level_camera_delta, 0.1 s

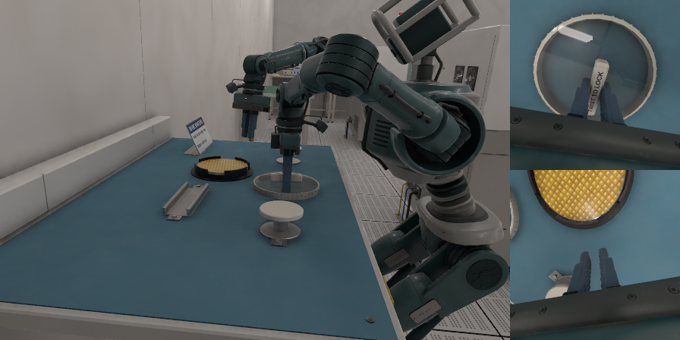R -15 230 1154, -9 99 -13, -82 0 58, 14. L 91 295 926, 0 100 0, -2 0 -100, 15. Base. Camera 326, 1 29 96, 100 -3 0

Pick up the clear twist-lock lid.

R500500500 L500497500500500500485 B500500500
